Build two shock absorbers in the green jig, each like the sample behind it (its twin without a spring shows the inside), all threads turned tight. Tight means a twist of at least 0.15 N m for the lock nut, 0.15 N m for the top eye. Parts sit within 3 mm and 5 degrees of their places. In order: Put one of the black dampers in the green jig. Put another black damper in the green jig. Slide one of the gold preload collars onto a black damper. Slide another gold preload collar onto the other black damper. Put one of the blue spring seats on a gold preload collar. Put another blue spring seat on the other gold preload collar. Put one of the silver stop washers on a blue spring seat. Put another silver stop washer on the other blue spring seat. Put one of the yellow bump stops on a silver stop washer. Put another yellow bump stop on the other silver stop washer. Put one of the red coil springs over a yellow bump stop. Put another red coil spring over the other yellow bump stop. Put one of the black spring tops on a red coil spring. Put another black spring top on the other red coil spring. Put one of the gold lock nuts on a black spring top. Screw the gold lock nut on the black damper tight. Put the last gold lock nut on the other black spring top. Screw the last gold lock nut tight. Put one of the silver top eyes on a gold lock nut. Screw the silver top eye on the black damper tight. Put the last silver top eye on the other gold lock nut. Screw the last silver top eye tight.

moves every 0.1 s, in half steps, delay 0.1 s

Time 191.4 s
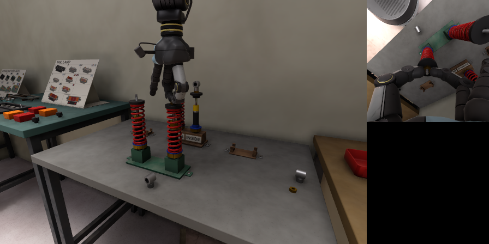C518 R493526388500600500463500593010t500481658i530624657m500514660r470624657e469377307

R501500501500592500500t500504499m500494498r500493506
R503500500500594500500t500505498i500495504m500494497r500494505
R501500499500594500500i500494505m500493497r500493505
R501500499500594500500t500506497i500493505m500492496
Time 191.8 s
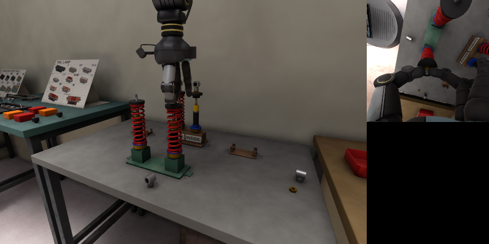C518 R493525388500600500526500597009t500481658i530618663m500514660r470617664e464376310

R501500499500594500500i500496503m500491496r500495503
R501500499500594500500t500507496m500490495r500496503
R503500497499592499500t500508496i500497502r500495503
R502502496499592499500m500489494e477500511
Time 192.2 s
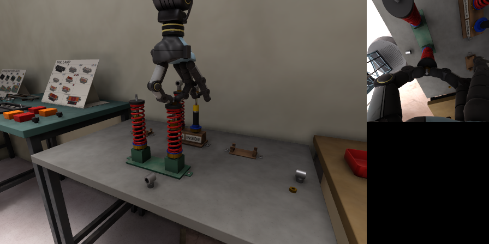C518 R493525388499600500583500556009t500481658i530612667m500514660r470610668e458376313

R500502497500594500500t500509496m500488494r500496502
R500502497500594500500t500509495i500497502m500487493r500496502
R500502497499592499500i500496502m500486493r500496502
R500502497499592499500
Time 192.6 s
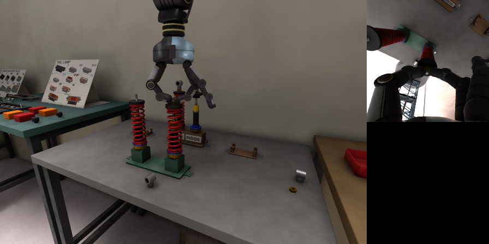C518 R494525387499600500599501489009t500481658i530609669m500514660r470605671e452377315

R500502497501594499500t500510494i500496502m500485491r500496502
R499502496501594499500t500511494i500495503m500484491r500496502
R497502497499592499500i500494503m500483490r500496503
R499502499497592500500i500494503r500496502
